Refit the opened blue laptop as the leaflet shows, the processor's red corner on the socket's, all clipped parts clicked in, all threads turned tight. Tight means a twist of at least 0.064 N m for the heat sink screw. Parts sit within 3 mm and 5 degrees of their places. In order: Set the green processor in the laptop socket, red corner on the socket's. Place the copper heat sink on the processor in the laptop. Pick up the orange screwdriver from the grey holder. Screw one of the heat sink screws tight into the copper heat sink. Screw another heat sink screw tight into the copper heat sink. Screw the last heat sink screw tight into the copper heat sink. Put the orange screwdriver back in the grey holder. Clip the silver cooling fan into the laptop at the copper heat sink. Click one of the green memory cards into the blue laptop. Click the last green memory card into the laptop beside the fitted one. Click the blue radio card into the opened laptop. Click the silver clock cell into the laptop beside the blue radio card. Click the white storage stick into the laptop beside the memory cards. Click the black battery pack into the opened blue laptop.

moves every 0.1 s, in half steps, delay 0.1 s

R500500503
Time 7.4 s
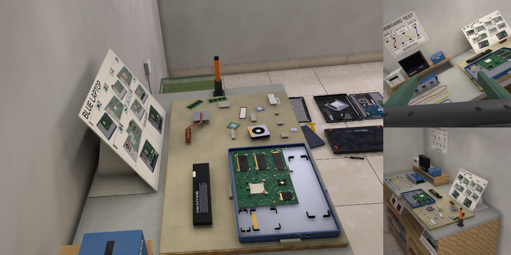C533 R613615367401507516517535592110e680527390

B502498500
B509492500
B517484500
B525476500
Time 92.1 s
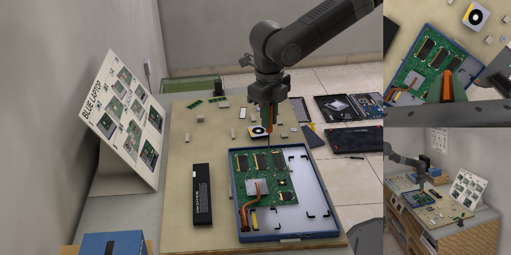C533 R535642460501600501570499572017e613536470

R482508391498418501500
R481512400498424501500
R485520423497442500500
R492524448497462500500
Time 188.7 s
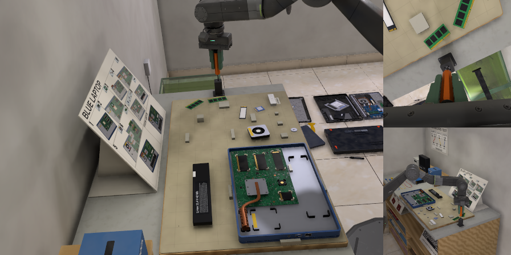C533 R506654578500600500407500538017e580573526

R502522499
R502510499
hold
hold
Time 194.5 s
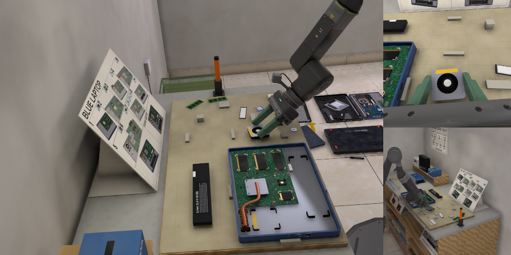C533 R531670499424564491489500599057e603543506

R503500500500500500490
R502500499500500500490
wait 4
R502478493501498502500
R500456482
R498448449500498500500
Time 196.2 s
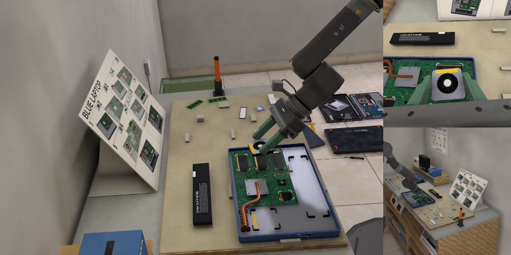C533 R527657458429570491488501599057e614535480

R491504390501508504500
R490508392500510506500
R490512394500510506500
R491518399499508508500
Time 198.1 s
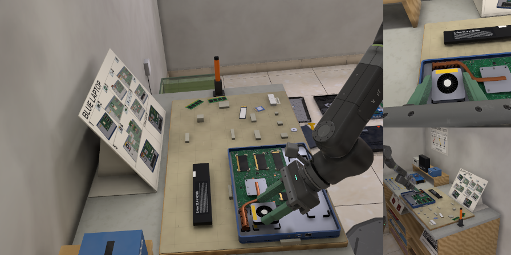C533 R523666410424564500500500600057e607549445

R502512499
R501508502
R501506502
R501506502
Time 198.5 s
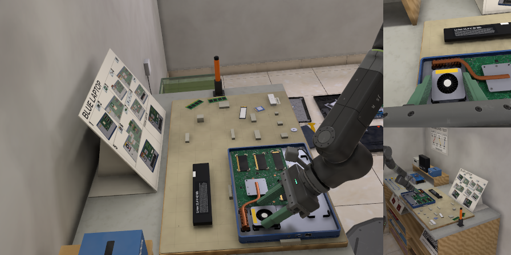C533 R523668409424564500500500600057e606550444

R501510502
R498512501
R498514501
R498518501
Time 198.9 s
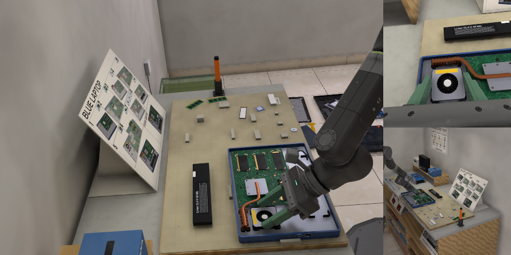C533 R523669409423564500500500600057e605551443

hold
R497516503
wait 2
R500508503500498497510
R500502503500498497507
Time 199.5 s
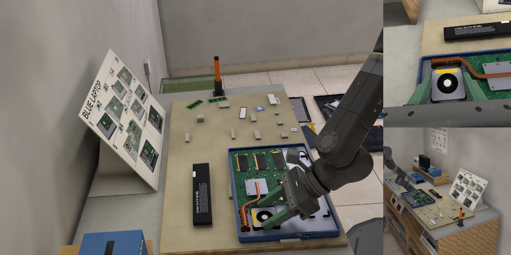C533 R523669409423564500500500600057e605552442

R500500503
hold
hold
hold
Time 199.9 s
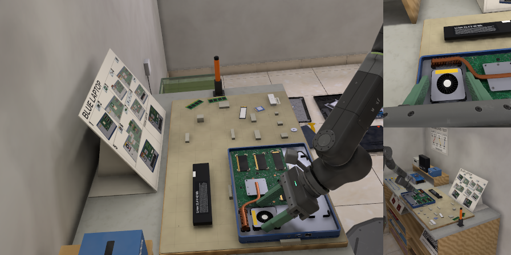C533 R522670409424564500500500600067e605551443

hold
hold
R499478514498502501500
R493458535498506501518
R483456571500512503500
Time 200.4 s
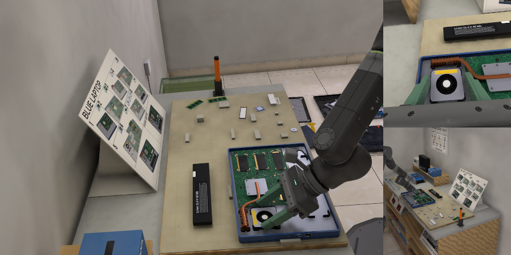C533 R522668410424564500500501600064e606550444

R477466601500516500500
R470476617502518499500
R468482624502520499500
R469488626502522499500
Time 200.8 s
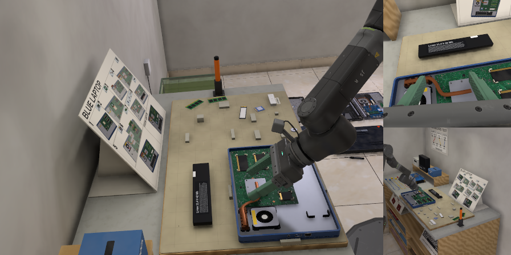C533 R517660430424564508511500599082e606544456

R468488624502522499500
R468492624502522499500
R469494626502522499500
R471496624502522499500
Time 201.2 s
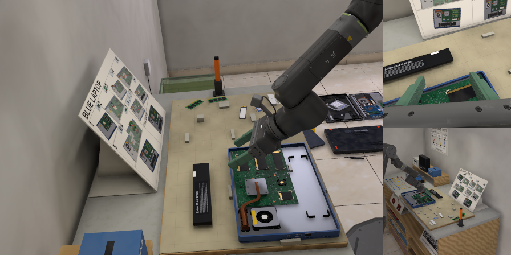C533 R509658458427565521527499596082e603543468

R471496624500522500500
R471498624501522502500
R469500626501522502500
R468502624501520502500
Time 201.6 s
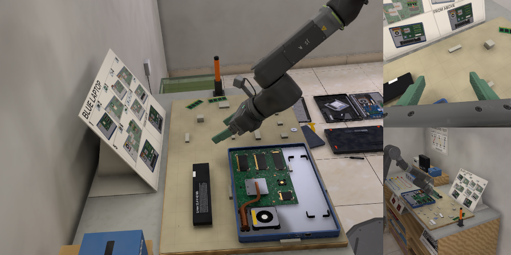C533 R502658486432565533543499590082e598544479

R471502624501520502500
R471504624501520502500
R471506624501518504500
R471508624501518504500
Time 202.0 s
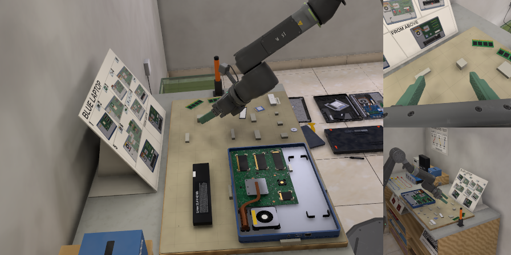C533 R495659513437565544556499583082e593549491

R471512621501518504500
R471516616501516504500
R473518606503514503500
R480520584503510503500
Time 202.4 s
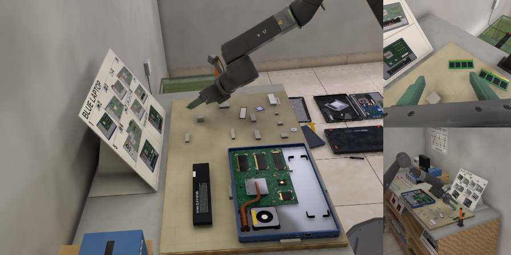C533 R488662540442563552567500575082e586556504

R486520560501508502500
R494512529
hold
R502496499
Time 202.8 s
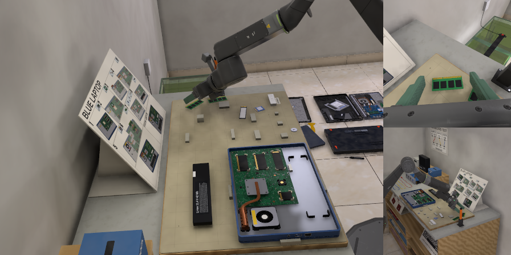C533 R484667554445562556571500570082e582562511

hold
R500500500
R495512504
R492522507
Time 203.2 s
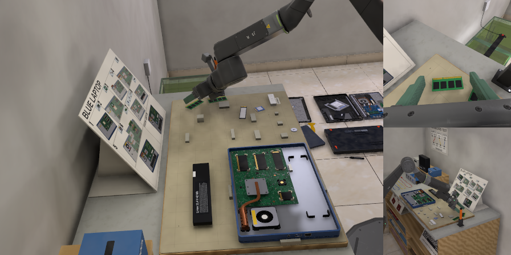C533 R484667554445562556571500570082e582563511

R492524507
R495520504
R500516503
R503512500
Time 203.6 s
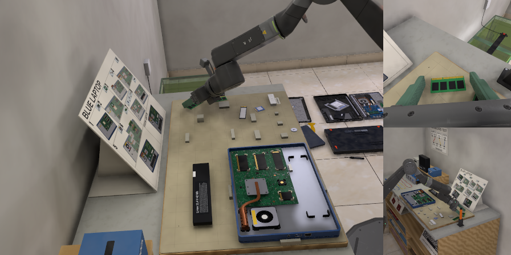C533 R482672555445562556571500570082e579567512

hold
R502500499
hold
R502498499498500501460
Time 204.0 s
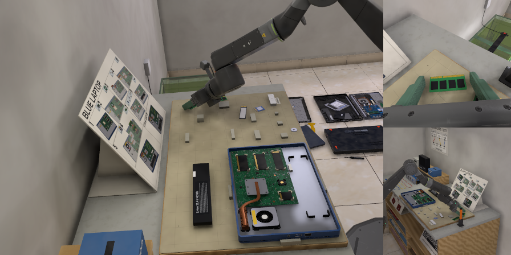C533 R482673555445562556571500570082e578568512

R503498500498500501460
R503498500500500500460
R501498502500500500460
R500498500500500500490
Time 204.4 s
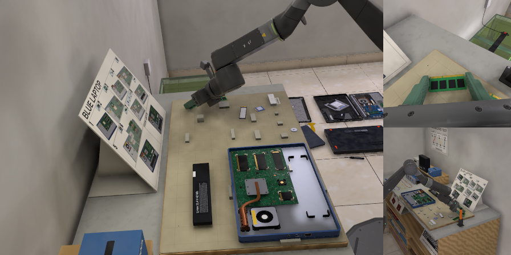C533 R482673555445562556571500570066e578568512

R503498500501500502490
R503498500501500502490
R502498499500500500500
hold
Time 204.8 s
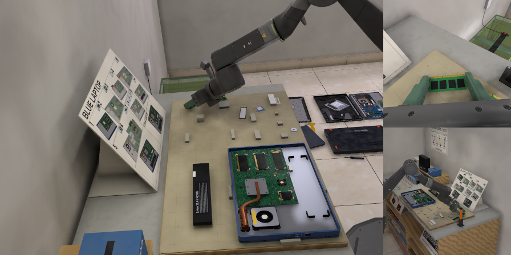C533 R482673556444561556571500570066e578568512

hold
R503498500
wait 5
R503498497
hold
hold
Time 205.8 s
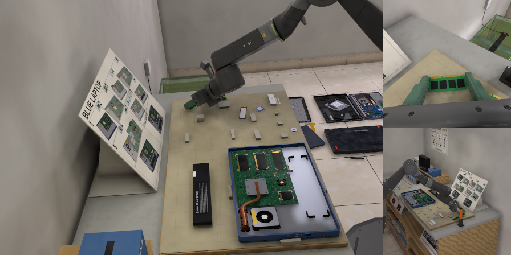C533 R482673555444562556571500570066e578568512

hold
R505474490501498502500
R512452474503496503500
R524450439503490503500
R533462410504482502500
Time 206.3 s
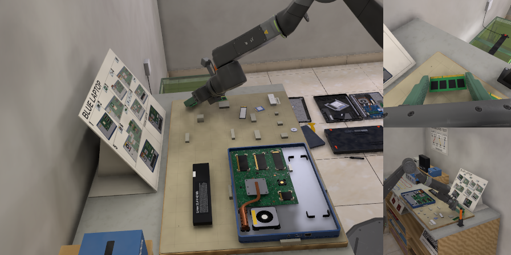C533 R483668553443560555570501571066e581564510

R538472395504478502500
R541480389504478502500
R541486389503476500500
R541490389501474502500
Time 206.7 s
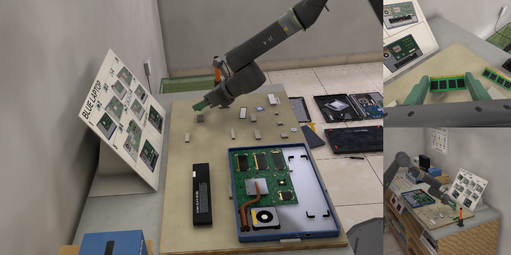C533 R491662530434558548558499581066e588553498

R541494389500472500500
R540496388500472500500
R541498389500472500500
R541500389499470498500
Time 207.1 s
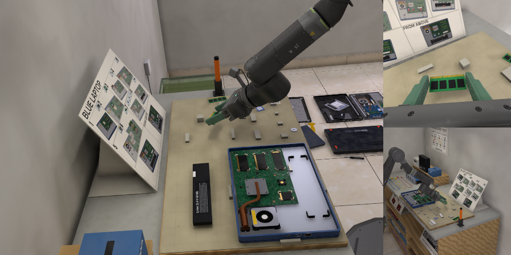C533 R499660506425557533540499592066e595547486

R541502389497470497500
R541506389497470497500
R539510393497470497500
R538514400497472497500
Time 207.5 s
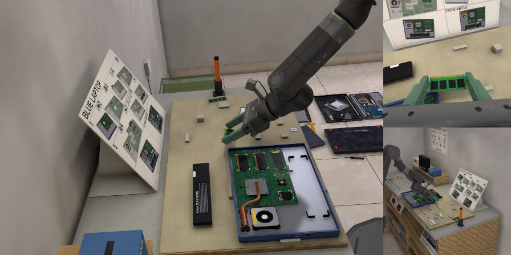C533 R508661481421559515518499598066e600544475

R529516418499478496500
R522516440499484496500
R513510470
R506502492
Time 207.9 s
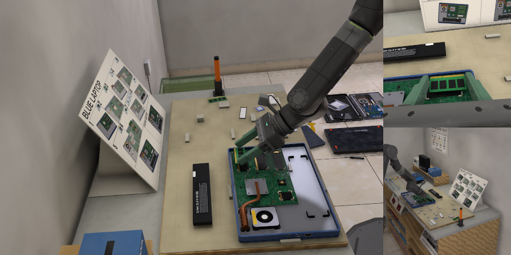C533 R515665462421561501501500600066e602544467

hold
hold
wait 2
R503498503
hold
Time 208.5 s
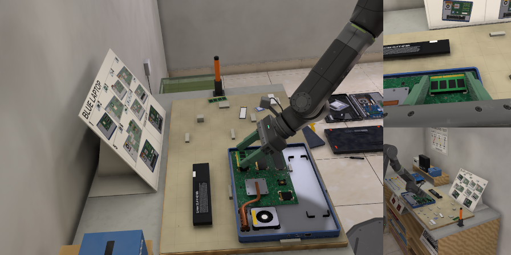C533 R515666461421562500500500600066e602544466

hold
R501498502
hold
R501500502
R503506500
R503510497500498500500
R503510497
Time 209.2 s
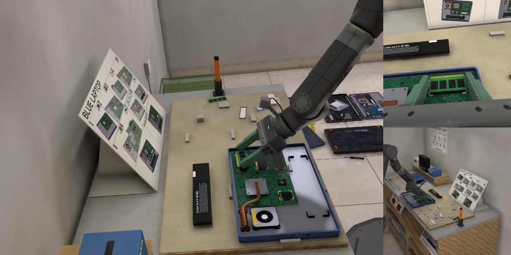C533 R515666461421562500500500600066e601545466

R503510500500500500500
R501510502
R500508500
R498512501
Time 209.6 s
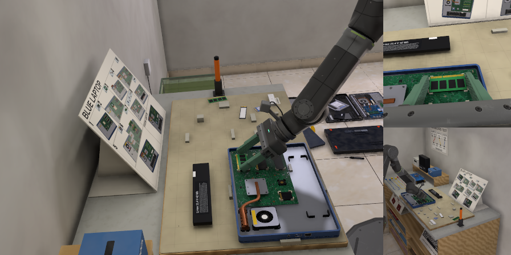C533 R515668461421561500500500600066e599546465

R498514501
R498516501
hold
hold
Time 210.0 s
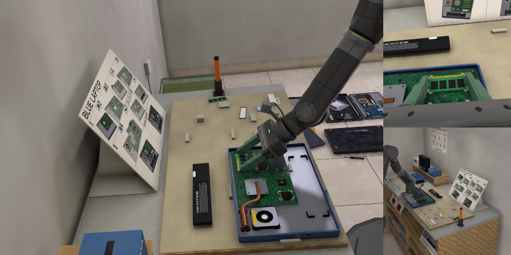C533 R515669461420561500500500600066e599547464

R498506501500500497510
R500502500500500497507
R501500502
hold
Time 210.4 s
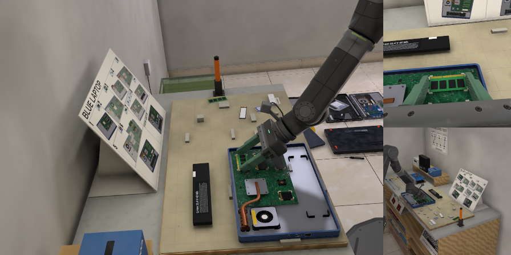C533 R515669461421561500500500600066e599547465

hold
hold
hold
hold
